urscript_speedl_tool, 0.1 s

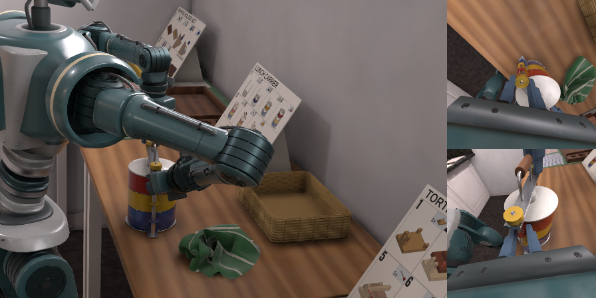R -106 681 1528, -46 49 74, 84 -2 53, 21. L -135 626 1680, -1 100 1, 80 1 -60, 25. Base. Camera 1668, 3 35 93, 100 -8 0

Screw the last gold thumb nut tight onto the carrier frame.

speedl(in_tool([0.000, 0.000, 0.000, 0.00, 0.00, 0.00]), a=5) # right
rq_move(227) # right
speedl(in_tool([0.000, 0.005, -0.001, -0.01, 0.06, 2.09]), a=5) # left
rq_move(222) # left
set_base([0.000, 0.000, 0.00])
